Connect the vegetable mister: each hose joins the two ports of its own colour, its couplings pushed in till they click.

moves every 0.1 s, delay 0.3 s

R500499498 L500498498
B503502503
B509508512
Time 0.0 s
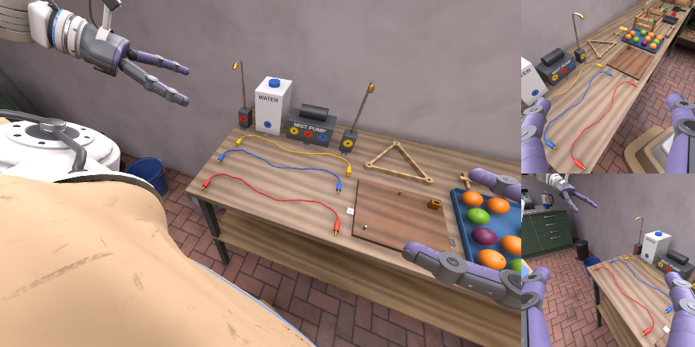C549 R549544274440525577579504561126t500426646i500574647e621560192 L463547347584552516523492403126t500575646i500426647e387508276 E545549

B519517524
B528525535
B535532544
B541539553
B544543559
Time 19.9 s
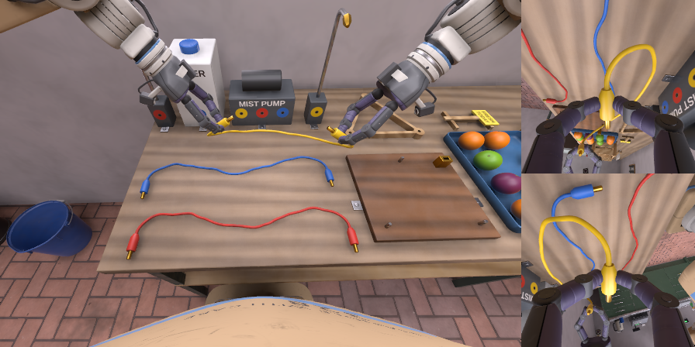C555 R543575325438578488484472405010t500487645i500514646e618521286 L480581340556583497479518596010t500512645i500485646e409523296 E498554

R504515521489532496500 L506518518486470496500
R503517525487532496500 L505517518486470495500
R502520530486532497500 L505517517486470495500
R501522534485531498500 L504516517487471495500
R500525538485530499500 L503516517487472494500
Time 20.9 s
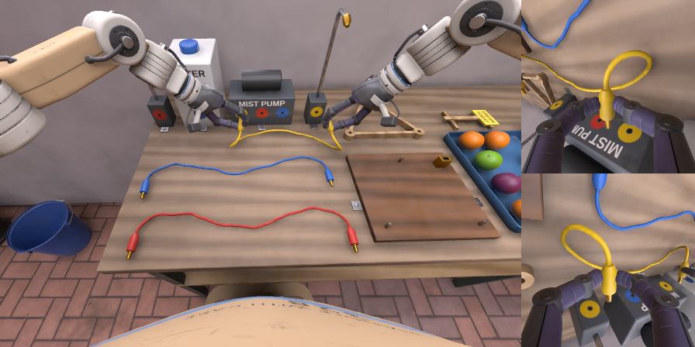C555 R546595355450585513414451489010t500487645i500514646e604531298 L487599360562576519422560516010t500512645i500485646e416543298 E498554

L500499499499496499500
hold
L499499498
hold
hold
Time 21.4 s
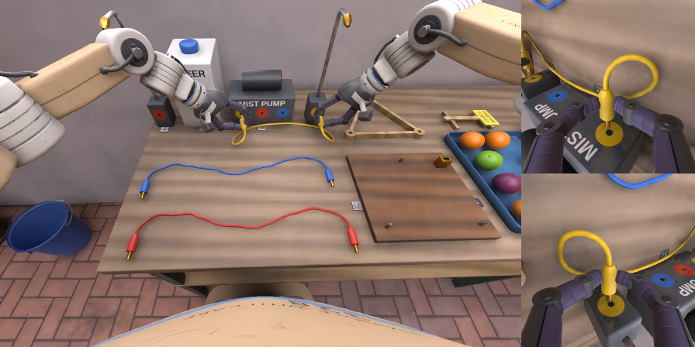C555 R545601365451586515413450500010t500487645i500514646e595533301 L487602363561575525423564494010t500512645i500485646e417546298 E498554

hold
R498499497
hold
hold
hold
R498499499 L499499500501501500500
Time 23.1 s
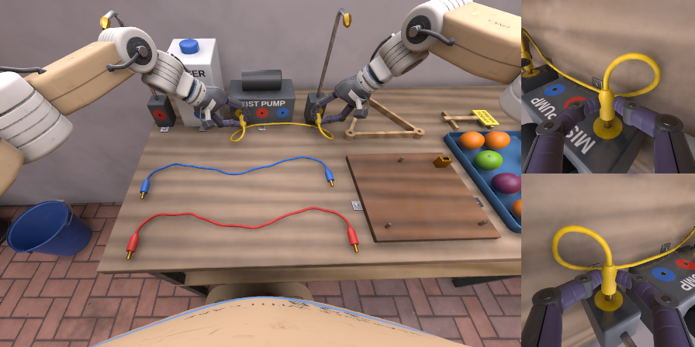C555 R544602369451585519413450500010t500487645i500514646e594534302 L487602367561575526423564496010t500512645i500486645e420545299 E498554

R500496503504503500500 L497495503
R500496505 L496496506
R500497509 L497497510
R500497513 L497497513
R500498513 L496497515t500463474i500551457
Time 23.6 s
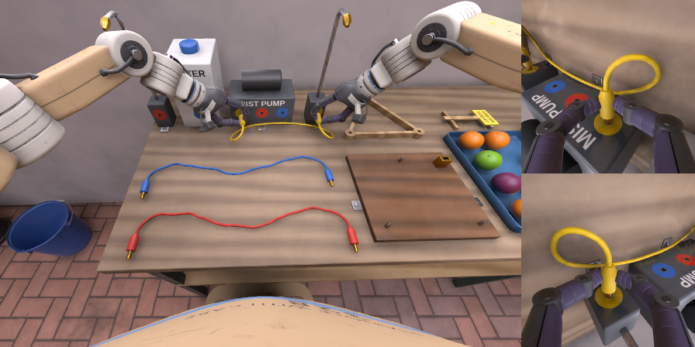C554 R544601369452584527413450500010t500487645i500514646e599536300 L486602368560574530423564496010t500512645i500486645e418546299 E498554

R500497515t500537473i500448455 L497497516
R500497517 L499501515
R501497518502501501500 L499500516502498500500
R500498517
hold
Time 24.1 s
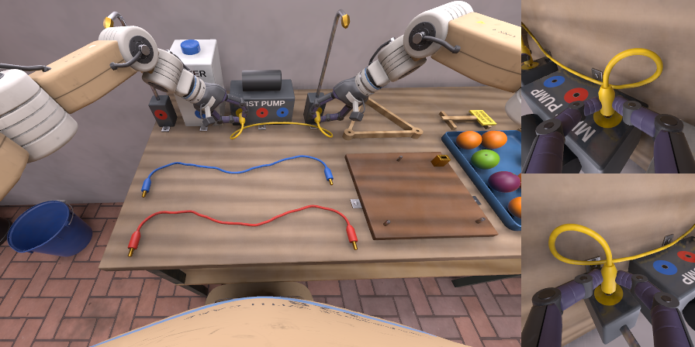C554 R544602373452584526413451500010t500488644i500514646e593536305 L486602373561574529423564496009t500512645i500486645e426543302 E498554

L499501514
R499500510 Lt500467477i500548461
Lt500471481i500545466
R499500510 Lt500474485i500542472
R499500509 L502504507t500481490i500532482
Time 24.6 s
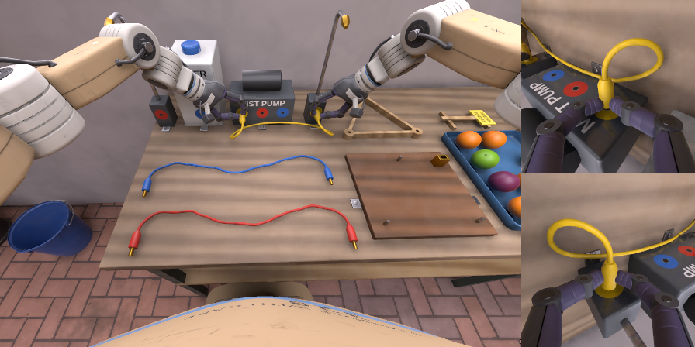C554 R544601376452584526413450500010t500488644i500514646e591535306 L485601375561574530424564497005t500509642i500487644e427543303 E498554

R499500506 L502502504t500493497i500512495
R499499502 L501500501t500501500i500499500
R499498499 L500499499t500503500i500497500
R500498498 L500499497t500504500i500496500
hold
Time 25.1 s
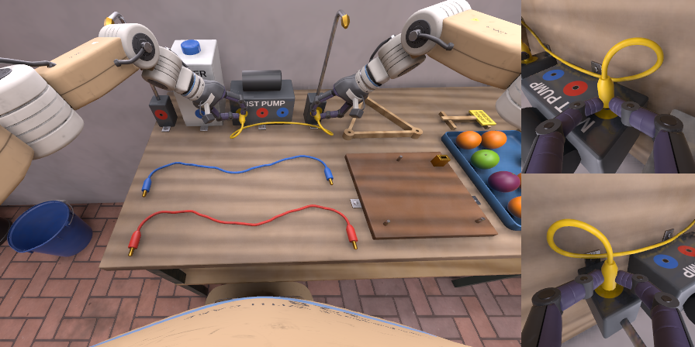C554 R544601375451583526414450500010t500488644i500514646e593535304 L485601374560573531423564497006t500509643i500487644e424543302 E498554

L500498495
L501499493t500501500
L502500489t500501500
L502500487t500502501i500499501
L502499488t500502501
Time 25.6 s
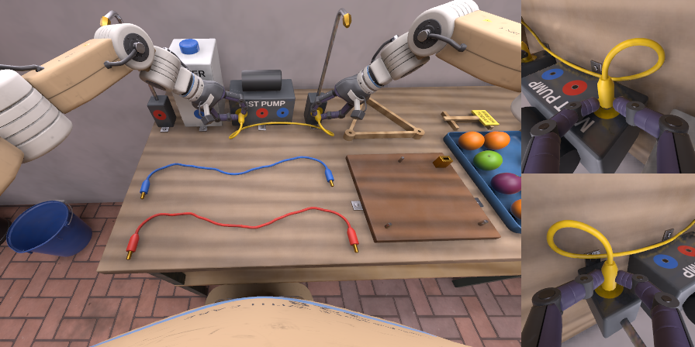C555 R544601372451583527414450500010t500488644i500514646e596535301 L485600372560574532423564496015t500514643i500483644e420544299 E498554

L501499491t500502501
hold
hold
hold
L500499498t500500502i500502501
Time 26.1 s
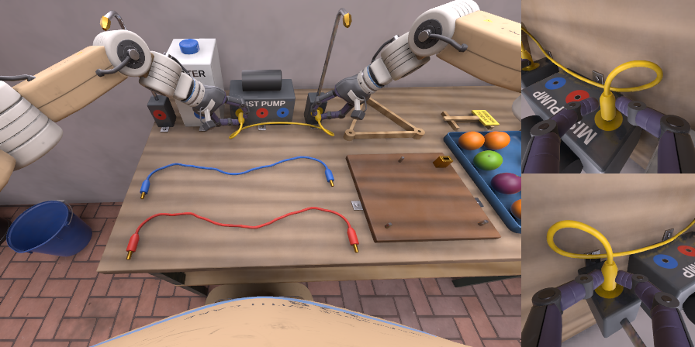C555 R544601372451583527414450500010t500488644i500514646e596535301 L486601367560574532423564496019t500517644i500482645e416547298 E498554

hold
Lt500499502i500503501
Lt500496501i500504501
Lt500495500i500505500
Lt500499499i500502499
Lt500484492i500524488
Lt500469481i500543470
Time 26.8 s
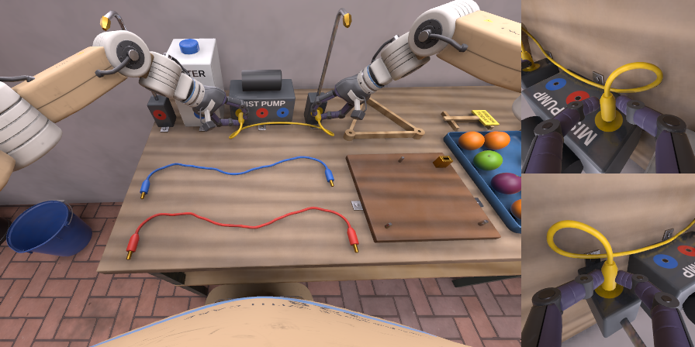C555 R544601372452583527414450500010t500488644i500514646e596535301 L486601367560574532423564496015t500516647i500484647e416547298 E498554

Lt500461472i500552455
Li500551456
Lt500463474
hold
hold
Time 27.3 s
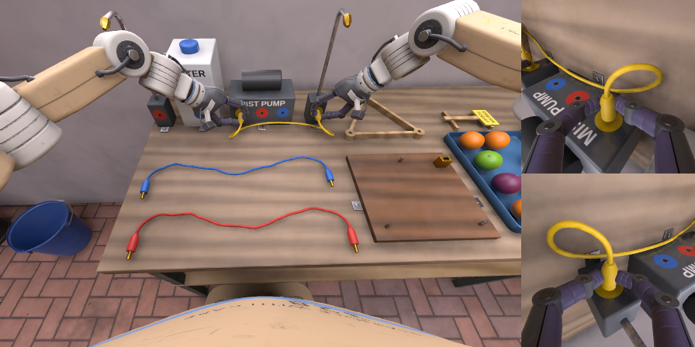C555 R544601372451583527414450500010t500488644i500514646e596535301 L486601367560574532423564496010t500513645i500486645e416547298 E498554

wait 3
L500498501
L500499506
L499499510
L499498513
L498498514
L498498515
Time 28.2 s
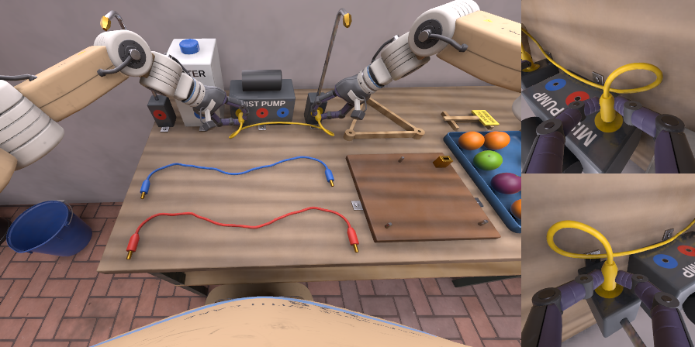C554 R544601373452583527414450500010t500488644i500514646e596535302 L486602368560574530423564496010t500513644i500486645e419546299 E498554

L499498512
hold
hold
hold
R499499498 L499498506
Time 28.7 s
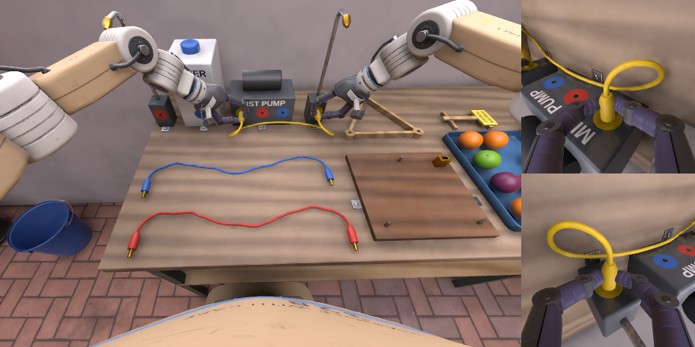C554 R545601374452583528414450500010t500488644i500514646e595536303 L486602371561574529423564497010t500513644i500486645e423544301 E498554

L499498501
R500498496 L500498498
L500498496
R500498495 L500498496
hold
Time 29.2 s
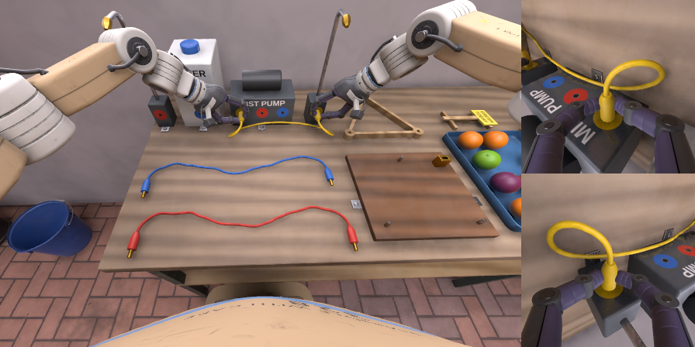C554 R544601373452583527414450500010t500488644i500514646e596535302 L486602370560574531423564497010t500513644i500486645e420546300 E498554

hold
R500498497t500529483i500456470 L500498498t500471483i500543471
R500498498t500511495i500482493 Lt500489495i500517493
Rt500499500i500501500 L500499499t500501500i500499500
R500497497t500497500i500503500 L499498497t500503500i500497500
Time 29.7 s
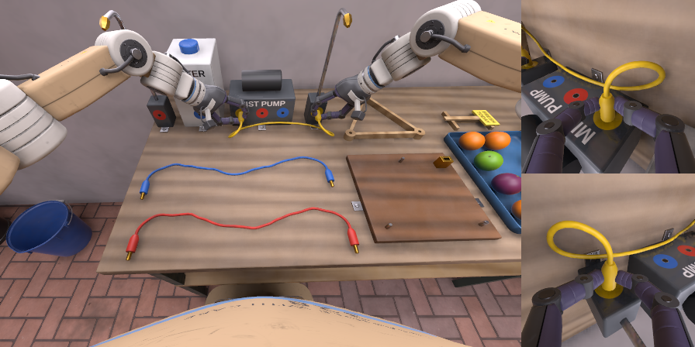C555 R544601372452583528414450500010t500488644i500514646e597535300 L486602369560573532423564496010t500513644i500486645e418546298 E498554

R502493490t500496500i500504500 L497496490t500504500i500496500
R505488482500499499500t500482500i500517499e516492493 L493492480500501500500t500517500i500484500
R507486477500495499500t500482501i500515500 L486488470500505501500t500517501
R506487476500489498500t500488501 L481486463500511502500t500512501
R505487475501480497500i500504500 L478485462501521505500e479483494
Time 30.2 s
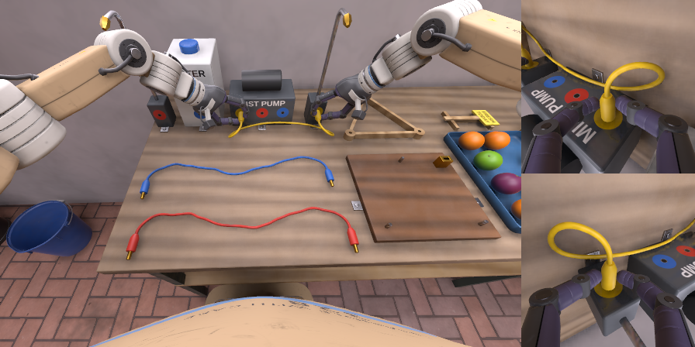C555 R545599370452583527413450500019t500483645i500518647e601534299 L485601367560574532423564496019t500518645i500482646e413547297 E498554

R504489475501472496500 L476487463501529507500
R503489475502467495500 L475488465502534507500
R502491475502465495500 L475491467502535507500e502467502
R501491475503464495500 L475491469503535506500e505463502
R501492476504464495500 L474491471504534506500e507462501
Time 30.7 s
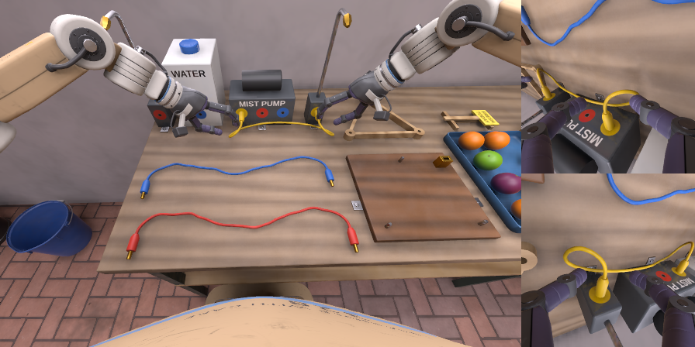C555 R548594358450585513416454472048t500468646i500532646e603527297 L475595350561578514422558522048t500533646i500468646e402541294 E498554

R500493477505464496500 L475491472506534505500e509465499
R499495477504465496500 L475493473506534505500e511466499
R499496478505465497500 L476494475507534504500e513471499
R499497479505465498500 L476496476507534503500e513476499
R498497480506464499500 L477496477507534502500
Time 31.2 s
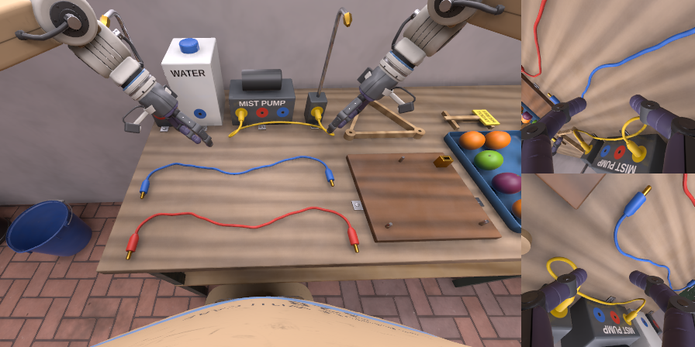C555 R549590346456589489446464424048t500468646i500532646e594517299 L463591334553584486444547569048t500533646i500468646e403523293 E498554

R497498481506465499500 L478497479507533502500
R497499482506465500500 L478497480507534501500
R498500482505465501500 L479498481508534500500
R498501483505465502500 L479499483508534499500
R497501485505465503500e484496501 L479500485507534498500
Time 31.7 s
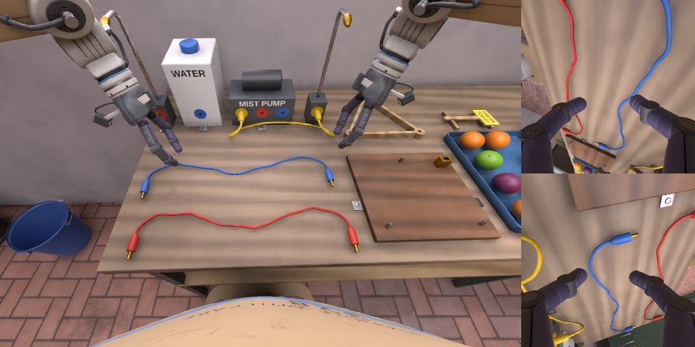C555 R549589337470592475501474403048t500468646i500532646e585510299 L450590323536589471492534594048t500533646i500468646e406512291 E498554

R497501487505465503500e484500502 L481501487506534497500
R497502488505465503500e485500502 L482501489506534496500
R498503489504465504500e486500502 L483502491506533495500e503496499
R498504490503465505500e485500501 L484503493505533494500e502500501
R498505492503464505500e484502502 L485505496504534494500e505503503
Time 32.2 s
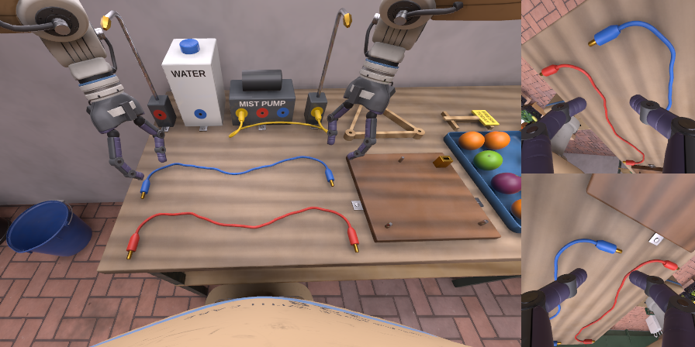C555 R548590330484594469559484421048t500468646i500532646e579506299 L439590316519592465549521584048t500533646i500468646e407505288 E498554

R497505494502465505500e483502502 L487505499504534494500e509503505
R498507497501466506500e481505503 L489506503503533493500
R498507499501468506500e480508504 L492507506502531493500e516507509
R499507502501472505500e481510504 L495507508501526494500e518508510
R500505503500478503500 L497506508501521496500
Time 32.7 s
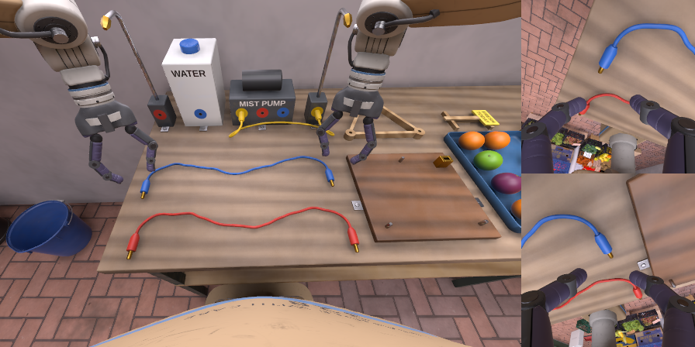C555 R547593326496595468595494470048t500468646i500532646e573506299 L431593315509593465590508544048t500533646i500468646e409505289 E498554

R500503501500488502500 L499503505501512498500
hold
hold
R501499498500500500500
hold
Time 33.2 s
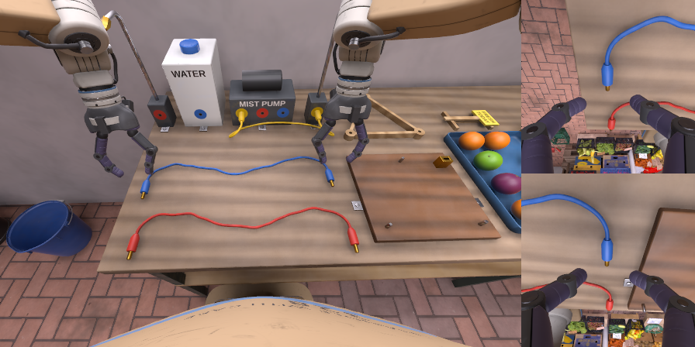C555 R546596328502595467600500507048t500468646i500532646e567509300 L429597318504593464600500509048t500533646i500468646e414507292 E498554

hold
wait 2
R502499498
hold
R502499498
hold
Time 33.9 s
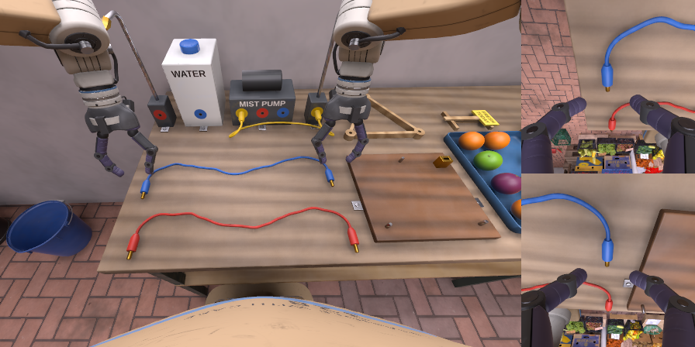C555 R546596328502595467600500507048t500468646i500532646e567509300 L429597319503593464600500510048t500533646i500468646e414507292 E498554

hold
hold
R500509497t500505500i500495500 L501509498t500495500i500504500
R499519496 L500519497500501500500e499520508
R498526497t500505500i500495500e500523508 L500525497t500495500
R498526497501499500500t500505500i500495500e499525508 L499526497500501500500t500495500i500504500
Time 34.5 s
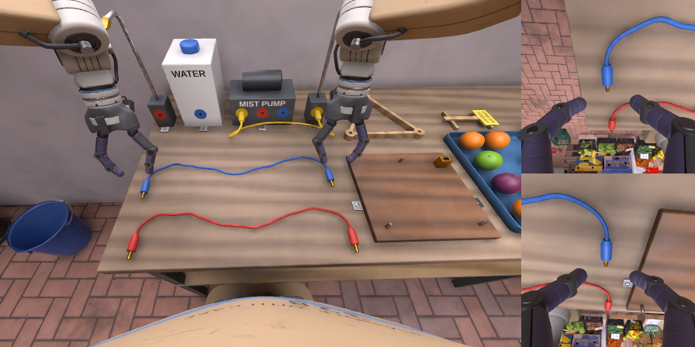C555 R547597328502595468600500507047t500468646i500532646e568509300 L429597319503593464600500510048t500532646i500468646e414508292 E498554

R500521497t500505500i500495500e498518505 L500521497501501500500t500495500i500504500
R501515497t500505500i500495500e497512503 L501514498t500495500
R500508498t500505500i500495500 L501507498t500495500i500504500
R500503498t500504500i500495500 L501503499t500495500i500504500
R501501498t500504500i500495500 L500502498t500495500
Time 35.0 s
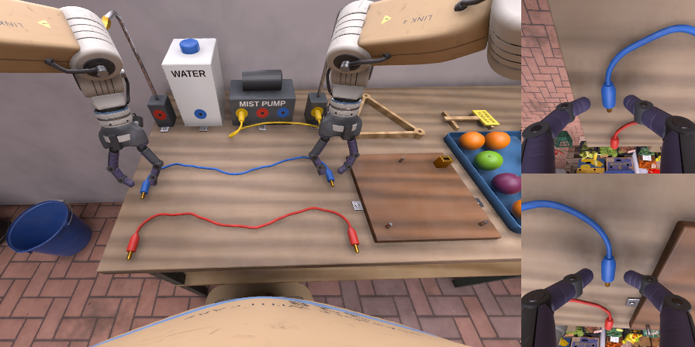C555 R546609327503595468600500508031t500477646i500524646e569518303 L429609318503593464600500508034t500524646i500474646e412516294 E498554

Rt500504500i500495500 Lt500496500i500504500
Rt500504500i500495500 Lt500495500
Rt500504500i500495500 Lt500495500i500504501
Rt500502500i500495500 Lt500495500i500504501
R500500498t500508497i500488496 Lt500495500i500504500
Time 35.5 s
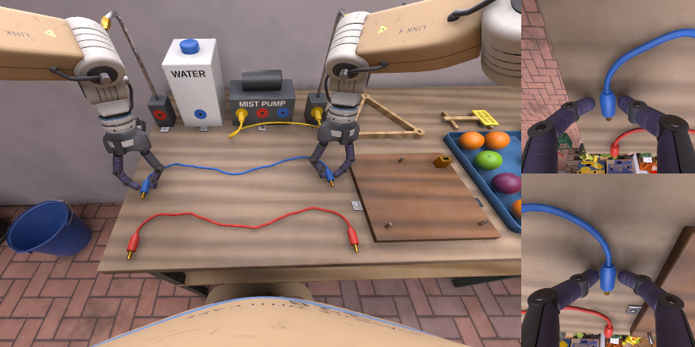C555 R546611327502595468600500508018t500483646i500517646e569519304 L429611318503593465600500508022t500518646i500479646e412517295 E498554

Rt500523488i500467481 Lt500495500i500505500
R500499498t500536476i500452461 L500499498t500492497i500512496
R500496497t500537475i500451459 L500497498t500477487i500535481
R500491496t500531481i500457469 L500492498t500465475i500550462
R501484493t500525486i500463476 L500483498t500469479i500545468
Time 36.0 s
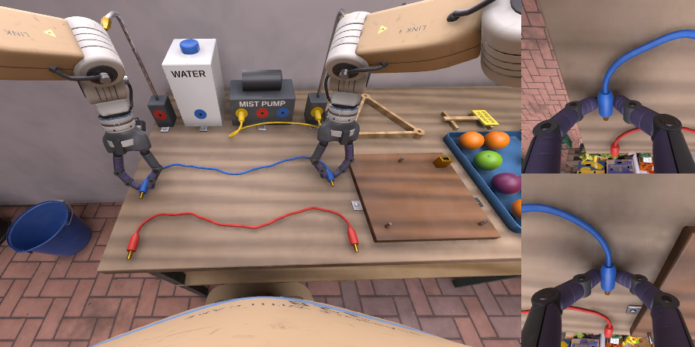C555 R546611327502595468600500508012t500486645i500514646e568519304 L429611318503593465600500508015t500513647i500482647e412517295 E498554

R501477491t500520490i500470483 L501477498t500475485i500539476
R501475490t500517492i500473486 L501475498t500482490i500532483
R501477490 L501477498t500484492i500529486
R501485493 L500485498
L500494498
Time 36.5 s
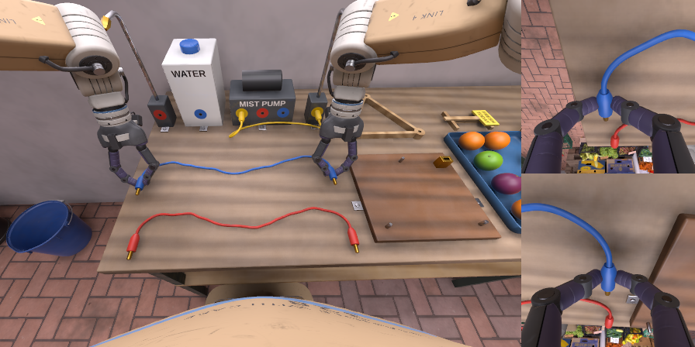C555 R546604325502595468600500508011t500486645i500514646e572513302 L429604318503594465600500508011t500510645i500483646e412512293 E498554

hold
hold
R501499498
hold
hold
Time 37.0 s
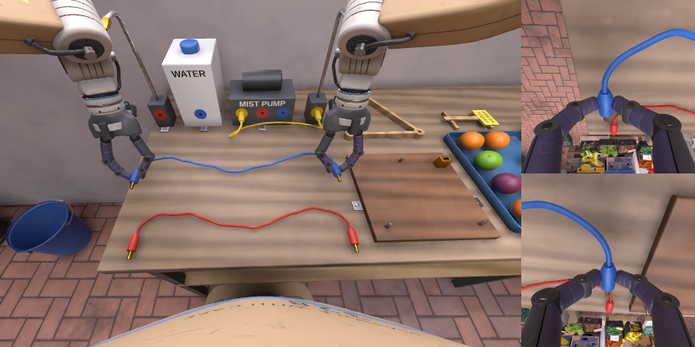C555 R546599323503595468600500508012t500486645i500514646e573510301 L429600318503593465600500508011t500511645i500483646e412510292 E498554

R495492493497506499500 L506491496497495500500
R488481486493513497500 L514481492493487501500
R481472480489521496500e481493497 L521472489489479501500
R478469477485527496500t500519491i500472485e482492496 L524469487485473501500t500482491i500530485e524493502
R479470479483531497500t500523488i500467480e489494497 L524469488483470499500t500478488i500535480e520495501
R481473482482532499500t500527485i500462475e500499499 L521472490483469498500t500474484i500540474e510501502
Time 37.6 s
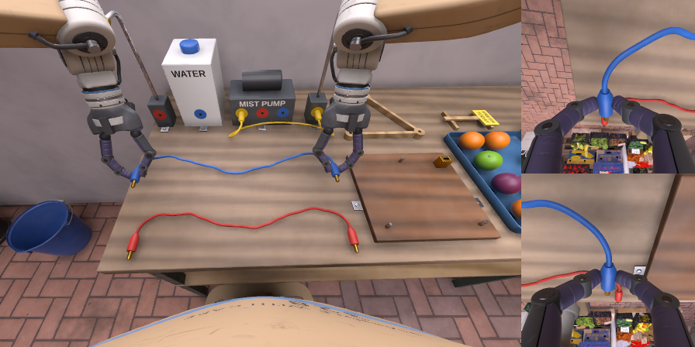C555 R542593318500592460600497492012t500486645i500514646e570508300 L433593316508590458597502524011t500511645i500483646e416508293 E498554

R485477486483532500500t500530481i500457469e515505502 L518477494484468496500t500470481i500545469e493507502
R487481490484532502500t500534478i500453464e531510504 L516481496485467494500t500467477i500548463e474509498
R489485493485532503500t500535477i500452461e546517503 L514485497487468494500t500466476i500550460e456513494
R489487495486533504500t500533479i500453464e556527501 L512488498489467494500t500468478i500548463e441523488
R491490498488534504500t500536475i500450458e560538497 L510491501491467494500t500465475i500552457e434532481
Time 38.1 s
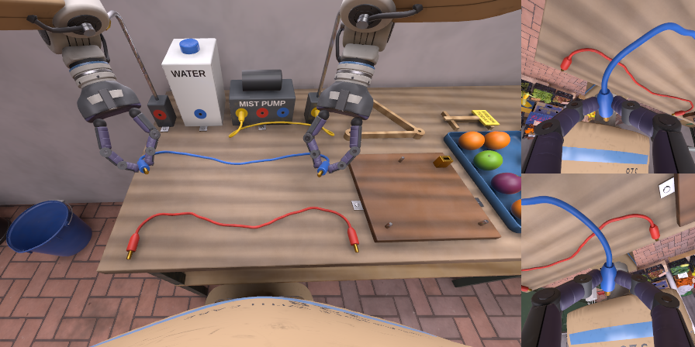C555 R531580311473577442580485443011t500487645i500514646e575508300 L444580312540575447571511570010t500510645i500484646e415508292 E498554

R493493502489535504500i500450457e559544492 L508493504492466494500t500465474e435539473
R495496506491536503500 L508495508494465496500e444540469
R495498510492536501500 L508497510495464498500e454538467
R496500513492536500500 L507500513495463500500t500465475i500552456
R496502516492536499500t500533478i500452462 L506502516494464501500
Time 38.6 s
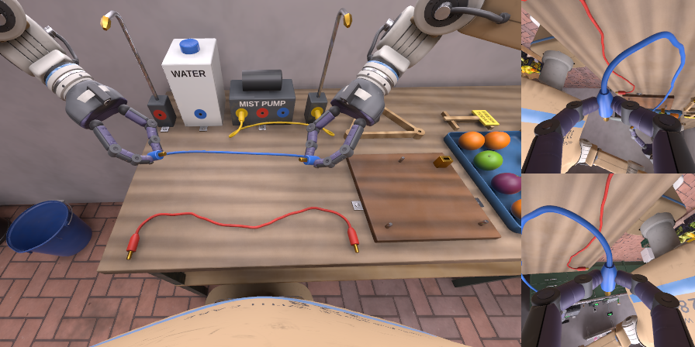C555 R526575312437563455537473411010t500487644i500514645e605526297 L450576315572563469523521595010t500510644i500483646e383523281 E498554

R496506519491536497500t500535476i500450458 L505505519493464503500
R496508522490535496500t500533478i500452462 L505507520492465504500
R497511526488535495500t500536476i500450458 L505510522491465505500
R497513528487534495500t500536475i500450457 L505512525489466505500
R497515531486533496500 L504515527487467504500
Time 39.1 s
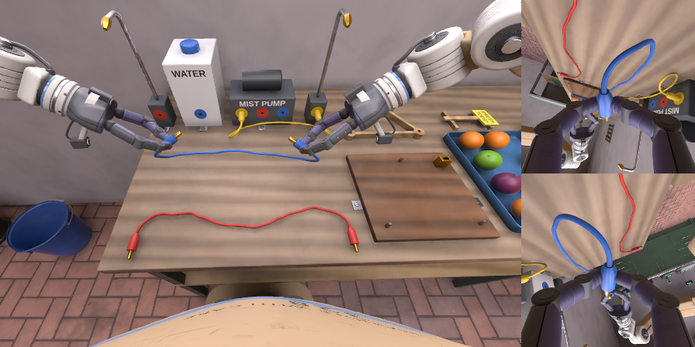C554 R523578322422562491477459412010t500487644i500514645e618538289 L453578325576565510462531587010t500510644i500483646e371535269 E498554

R496518533485532496500 L503517529485468504500
R497521537483533497500 L503520532484468503500
R497523540483532499500 L503522535484469501500e527501527
R497525543483531501500 L503525538484469499500e531502529
R496527545484529503500 L502527540484470498500
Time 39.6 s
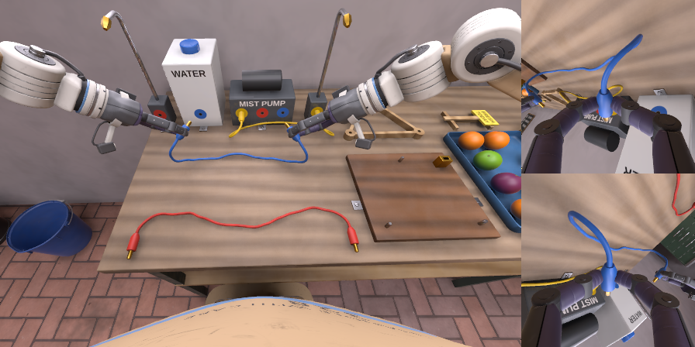C554 R521587340430570517432444452010t500487644i500514645e612542293 L454587341558575532421543543010t500510644i500483646e378536277 E498554

R496524540489521502500 L502525535488478498500
R497519531495511501500 L501520528494488499500
R498511518499504500500 L501511517
hold
Rt500533479i500452462 Lt500468479i500550461
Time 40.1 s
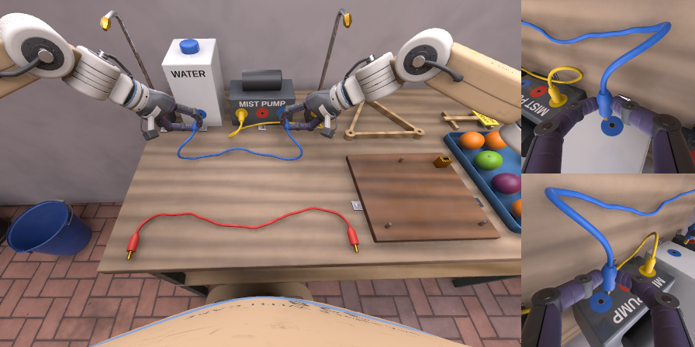C555 R520600361438573528424436497010t500487644i500514645e599547299 L455600359546582535414550496010t500510644i500483646e393539289 E498554

Rt500528484i500457470 Lt500473484i500545469
R500499499t500523488i500463477 L500499499t500478488i500539476
Rt500518492i500471484 Lt500483492i500531483
R500499500502501500500t500516493i500473486 L500499499501499500500t500484493i500529485
R499499501505502500500t500517492 L500500501505498500500
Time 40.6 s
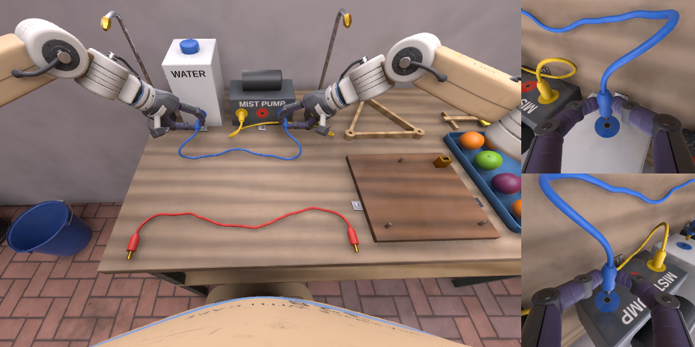C555 R519601363438573529423436498011t500487644i500514646e597547300 L455601361545582535413550495010t500510645i500483646e394539290 E498554

R499499503506503500500 L500500504507498500500
R499499506 L500499506
R500499508502501501500 L500498508
R500499508 L500499508
R500499507 L501499507
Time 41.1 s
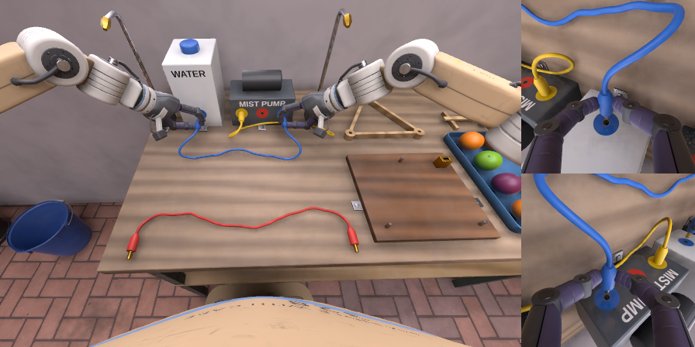C555 R519601365439571535423436496011t500486645i500514646e598549300 L455601363544579541414550497011t500512646i500484646e393541289 E498554

R500498507 L500498507
R500498509t500518491i500472485 L499499508t500480489i500532482
R500499512t500523488i500466480 L500499511t500475486i500537477
R500500514t500527485i500461474 L500500514t500472483i500542472
R500499513t500530482i500457469 L500500513t500469480i500546467
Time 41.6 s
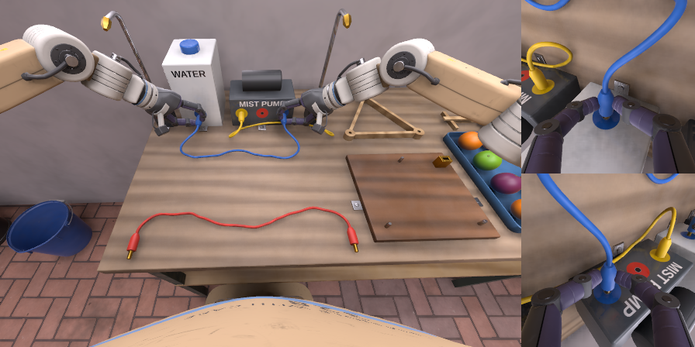C554 R519601370438571535424435496011t500486645i500514646e595548302 L455602368545580541414550497011t500512646i500484646e396541292 E498554

R500499515t500533478i500453464 L499500515t500465475i500549462
R500500517t500536474i500450458 L499501517t500463473i500551459
R499501515t500537474i500450457 L500502515i500551458
Rt500536475 L500501513t500465474
R499500514
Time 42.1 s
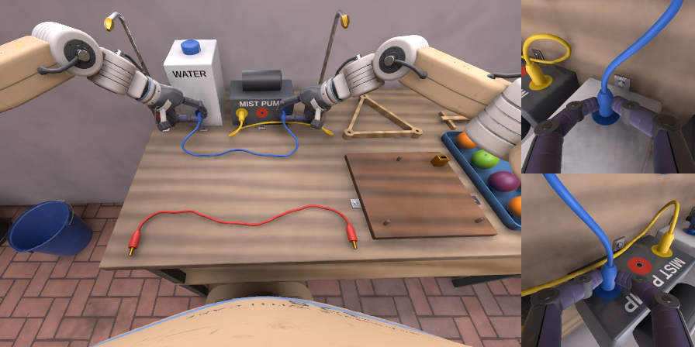C554 R519602374438571534424436496010t500488644i500514645e590547305 L454602372545580540413550497010t500510644i500484645e401540296 E498554

hold
hold
R499500508 L500501508
R500499503 L500500503
R500499500 L500500500
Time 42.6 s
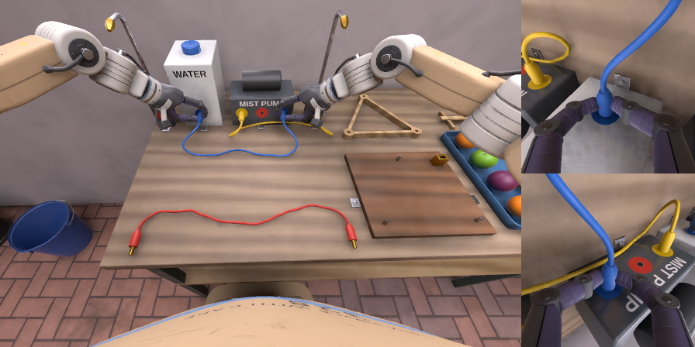C554 R519602375438571533424435495010t500488644i500514645e588547306 L454602373545580540413550497010t500510644i500484645e402540298 E498554

R500499497 L500499497
L500499497
hold
hold
R500499499t500528483i500458471 L500499499t500472482i500543472
